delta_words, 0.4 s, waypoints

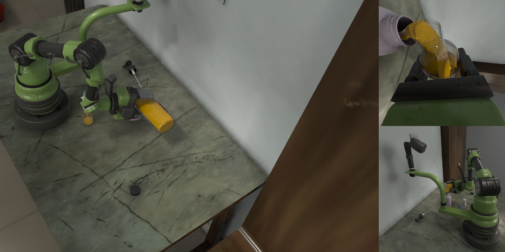R -25 929 833, 91 24 33, 20 -97 17, 63. Camera 1067, 10 77 63, 99 -12 0

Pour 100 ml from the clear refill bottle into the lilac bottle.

R up 2 tipaway 0 close 9
